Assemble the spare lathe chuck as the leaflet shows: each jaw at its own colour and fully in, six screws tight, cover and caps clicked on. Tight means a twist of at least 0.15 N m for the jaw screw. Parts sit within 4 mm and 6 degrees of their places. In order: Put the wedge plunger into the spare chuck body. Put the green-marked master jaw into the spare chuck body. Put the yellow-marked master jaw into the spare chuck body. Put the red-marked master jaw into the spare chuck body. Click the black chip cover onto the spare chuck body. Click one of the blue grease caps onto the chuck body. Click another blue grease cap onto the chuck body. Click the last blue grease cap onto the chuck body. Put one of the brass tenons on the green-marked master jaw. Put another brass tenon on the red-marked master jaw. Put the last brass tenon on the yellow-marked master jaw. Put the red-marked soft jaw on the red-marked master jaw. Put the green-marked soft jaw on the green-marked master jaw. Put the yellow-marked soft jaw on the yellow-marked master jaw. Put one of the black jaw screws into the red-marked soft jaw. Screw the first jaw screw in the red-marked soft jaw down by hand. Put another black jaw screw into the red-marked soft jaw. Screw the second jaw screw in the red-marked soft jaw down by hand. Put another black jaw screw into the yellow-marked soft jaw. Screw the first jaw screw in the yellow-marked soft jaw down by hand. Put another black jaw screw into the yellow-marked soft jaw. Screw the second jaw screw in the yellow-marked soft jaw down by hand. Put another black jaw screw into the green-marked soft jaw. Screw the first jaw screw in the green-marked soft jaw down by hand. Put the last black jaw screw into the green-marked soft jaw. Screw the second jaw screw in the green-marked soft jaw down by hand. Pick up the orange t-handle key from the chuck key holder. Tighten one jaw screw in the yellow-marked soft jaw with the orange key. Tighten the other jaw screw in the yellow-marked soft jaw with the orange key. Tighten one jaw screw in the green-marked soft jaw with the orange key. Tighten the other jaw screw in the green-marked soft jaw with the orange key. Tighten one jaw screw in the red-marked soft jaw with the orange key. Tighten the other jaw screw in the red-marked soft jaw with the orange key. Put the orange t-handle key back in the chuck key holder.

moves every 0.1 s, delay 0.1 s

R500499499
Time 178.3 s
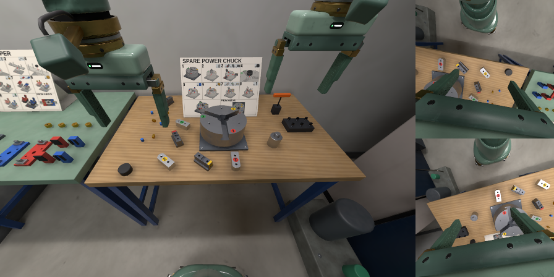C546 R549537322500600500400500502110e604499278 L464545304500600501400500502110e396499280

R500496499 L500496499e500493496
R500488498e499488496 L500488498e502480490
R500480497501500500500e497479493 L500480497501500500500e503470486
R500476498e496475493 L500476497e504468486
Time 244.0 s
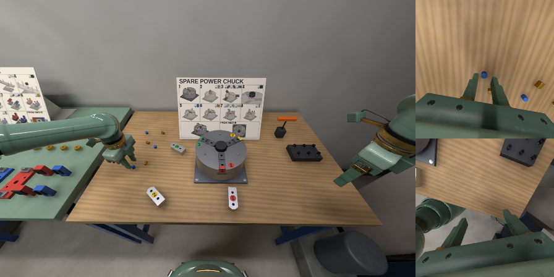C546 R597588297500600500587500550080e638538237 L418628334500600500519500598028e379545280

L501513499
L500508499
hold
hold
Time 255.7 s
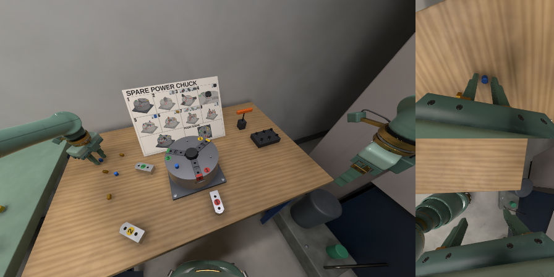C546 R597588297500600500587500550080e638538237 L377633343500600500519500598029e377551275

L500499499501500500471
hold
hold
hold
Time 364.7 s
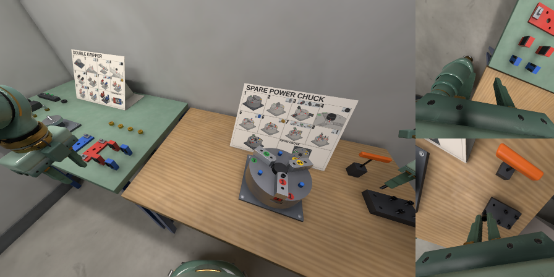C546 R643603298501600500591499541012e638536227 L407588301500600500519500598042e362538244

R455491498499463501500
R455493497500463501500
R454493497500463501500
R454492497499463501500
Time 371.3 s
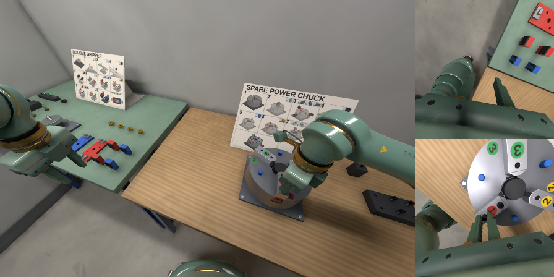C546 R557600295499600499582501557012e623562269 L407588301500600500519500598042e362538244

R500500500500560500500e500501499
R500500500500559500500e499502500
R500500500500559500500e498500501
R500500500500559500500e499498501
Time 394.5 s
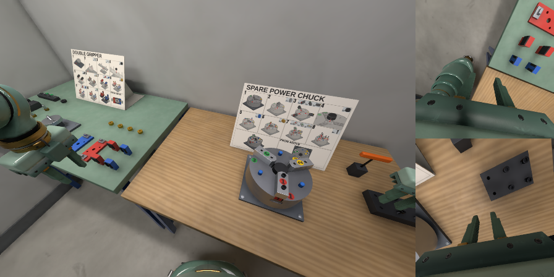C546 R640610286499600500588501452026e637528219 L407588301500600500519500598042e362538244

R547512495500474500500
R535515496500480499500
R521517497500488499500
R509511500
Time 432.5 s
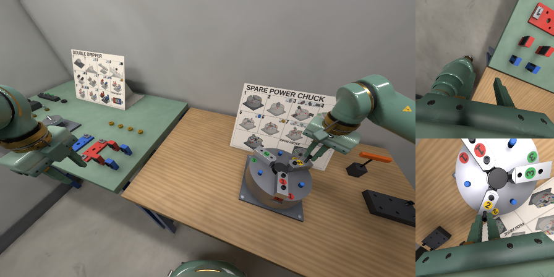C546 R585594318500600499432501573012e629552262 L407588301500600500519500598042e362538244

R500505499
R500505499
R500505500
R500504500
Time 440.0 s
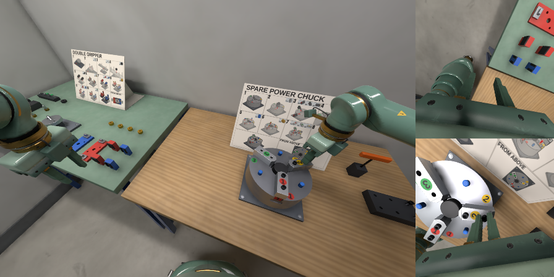C546 R585600318499600500593501538012e630549261 L407588301500600500519500598042e362538244

R500499500500559500500
R500499500500559500500
R500499500500559500500
R500499500500559500500e499505500
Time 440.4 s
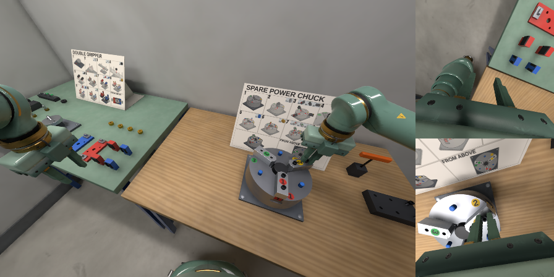C546 R585600318499600501587501452012e630552260 L407588301500600500519500598042e362538244

R500499500500559500500
R500499500500559500500
R500499500500559500500
R500499500500559500500
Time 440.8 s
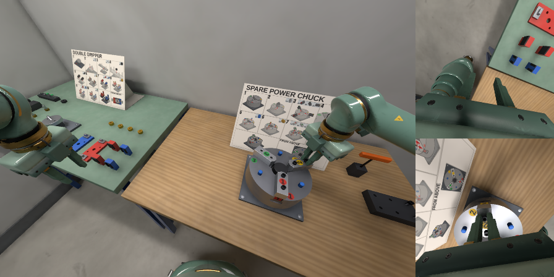C546 R586600318500600501517501401012e629555261 L407588301500600500519500598042e362538244

R500499500500560500500
R500499500500560500500
R500499499500555500500
R500499499500534500500
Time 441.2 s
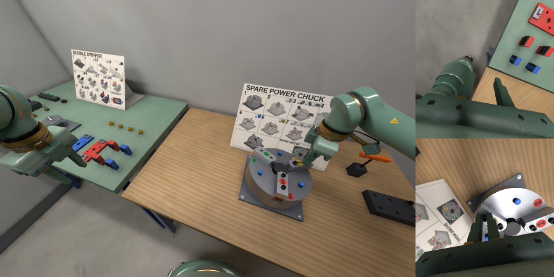C546 R586600318501600500433501426012e628559261 L407588301500600500519500598042e362538244

R499499500500512500500
hold
hold
R499499500500475500515
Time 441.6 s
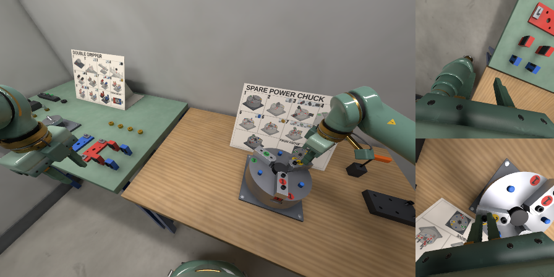C546 R586600318501600500414501449012e627561261 L407588301500600500519500598042e362538244

R499499500500450500508
R499499500500440500500
R500500499500440500500
R501500499500441500500
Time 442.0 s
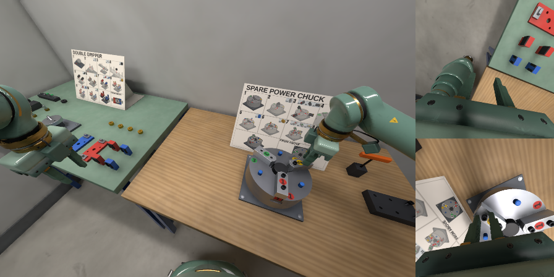C546 R585600318501600501457501410020e629557261 L407588301500600500519500598042e362538244

R500499499500441500500
R500499499500440500500
R500499499500440500500
R500500500500440500500
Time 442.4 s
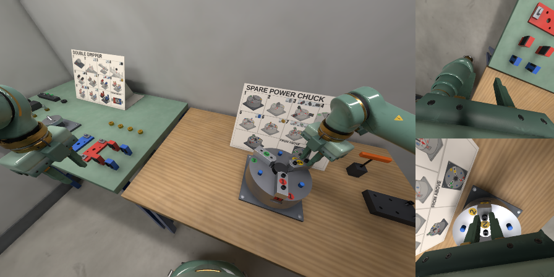C546 R585600318500600501543501410020e630553261 L407588301500600500519500598042e362538244

R500500500500441500500
R500499499499441500500
R500499499500441500500
R500499499500441501500
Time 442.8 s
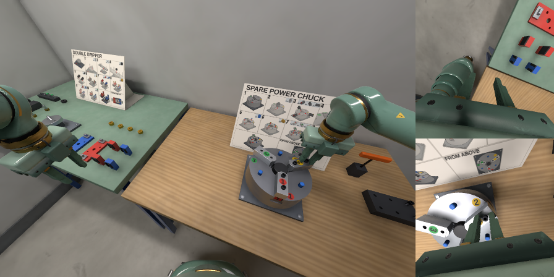C546 R585600318499600500598501478020e630550261 L407588301500600500519500598042e362538244

R500499499500440500500
R500500500500441500500
R500500500500441500500
R500499500500440500500
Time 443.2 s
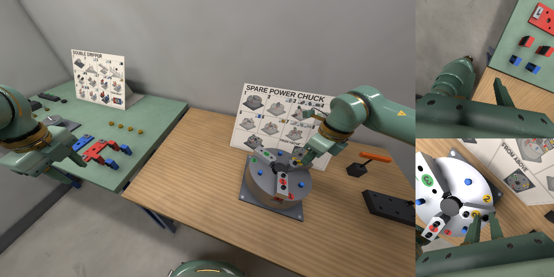C546 R585600318499600500579501562020e630547261 L407588301500600500519500598042e362538244

R500499499500441500500
R500499499500441500500
R500499499500440500500
R500499500499441500500
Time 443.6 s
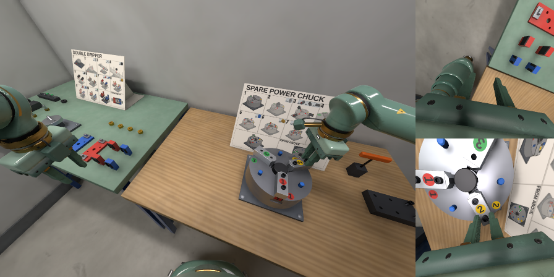C546 R585600318500600499500501600020e630545262 L407588301500600500519500598042e362538244

R500500500499449500480
R500500500500491500500
R500500499500535500500
R500500499500556500500
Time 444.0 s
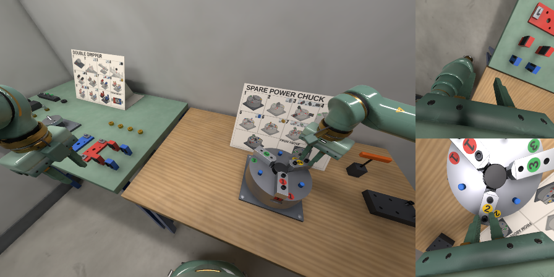C546 R585600318501600499440501580020e630543262 L407588301500600500519500598042e362538244

R500500500500559500500
R500499500500559500500
R500499500500560500500
R500499499500559500500
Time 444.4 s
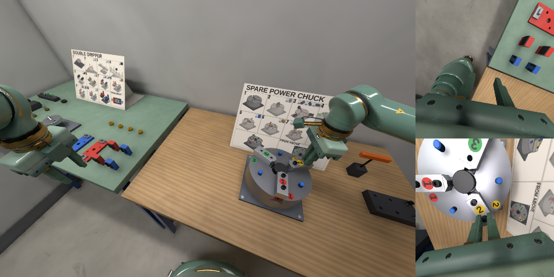C546 R585600318499600499528501596011e630546262 L407588301500600500519500598042e362538244

R500499499500559500500
R500499499500559500500
R499499499500559499500
R499499499500560499500
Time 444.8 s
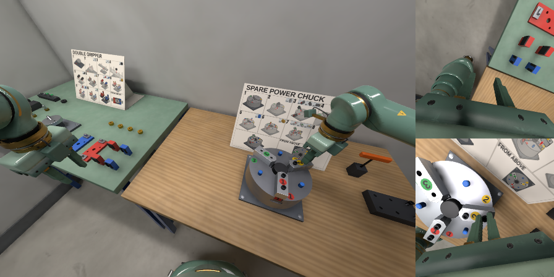C546 R586600318498600500592502539011e630549261 L407588301500600500519500598042e362538244

R499500499500559500500
R500499499500559500500
R500499499500559500500e500504499
R499499499500560500500
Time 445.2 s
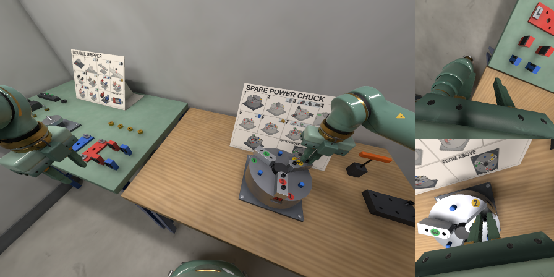C546 R585600318499600501593501462011e630552261 L407588301500600500519500598042e362538244

R499499499500560500500
R499499499500559500500
R500499500500558500500
R500499500500559500500
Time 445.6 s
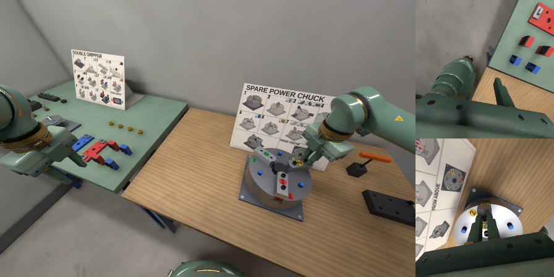C546 R586600318500600501517501401011e629554260 L407588301500600500519500598042e362538244

R500499500500560500500
R500499500500560500500
R500499500501556500500
R500499500501535500500
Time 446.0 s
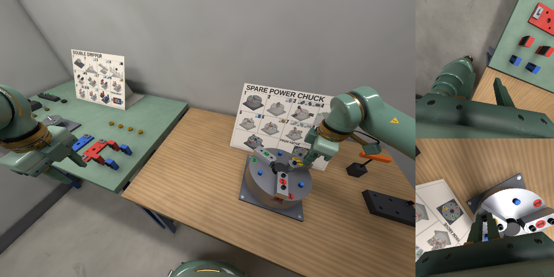C546 R586600318501600500434501425011e628559261 L407588301500600500519500598042e362538244

hold
R500499501
R500499501500500500500
hold
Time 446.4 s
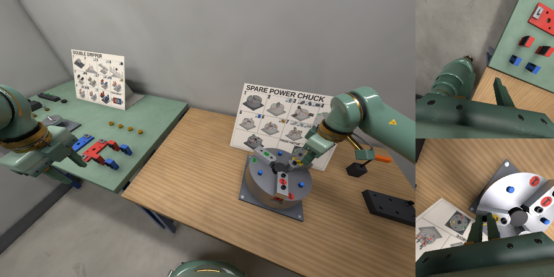C546 R586600318501600500414501449011e628560261 L407588301500600500519500598042e362538244

R500499501501496500515
R500499501501475500509
R500500500500452500500
R500500499500442500500
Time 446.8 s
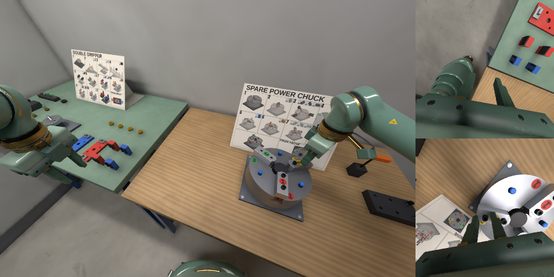C546 R586600318501600501423501436026e628559261 L407588301500600500519500598042e362538244

R500499499500441500500
R500499500500441500500
R500499500500441500500
R500499500500441500500
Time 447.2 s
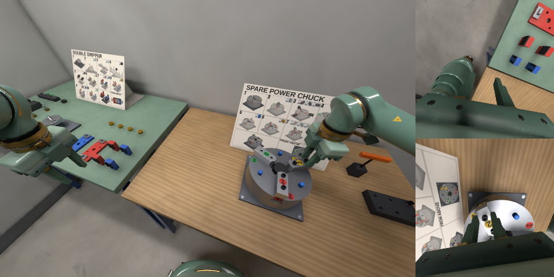C546 R585600318500600501501501400020e629555261 L407588301500600500519500598042e362538244

R500500499500441500500
R500500499500441500500
R500499500500440500500
R500499500500440500500
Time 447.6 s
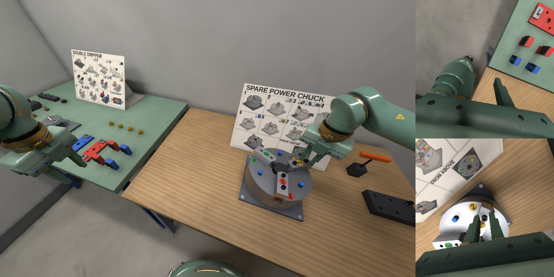C546 R585600318500600501578501437020e630551261 L407588301500600500519500598042e362538244

R500499499500441501500
R500499499500442501500
R500499500500440500500
R500500500500441500500
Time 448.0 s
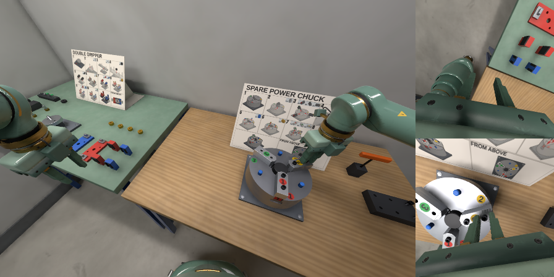C546 R585600318499600500597501522020e630548261 L407588301500600500519500598042e362538244

R499500499500440500500
R500499499500441500500
R500499499500441500500
R500500500500441500500
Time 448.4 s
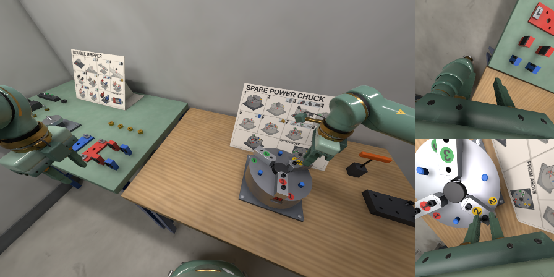C546 R585600318500600499543501590020e630546261 L407588301500600500519500598042e362538244

R500500500500440500500
R500499500500441500500
R500499499500449500480
R500499499499490500500
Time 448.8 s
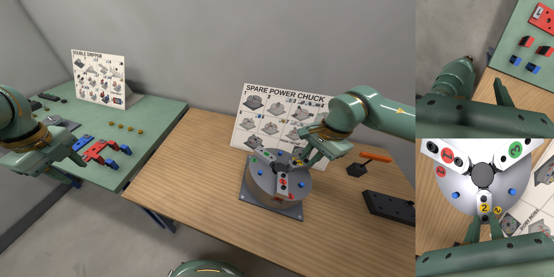C546 R585600318501600499457501591020e630544262 L407588301500600500519500598042e362538244

R500499499499534500500
R500500500500555500500
R500500500500560500500
R500500500500560500500
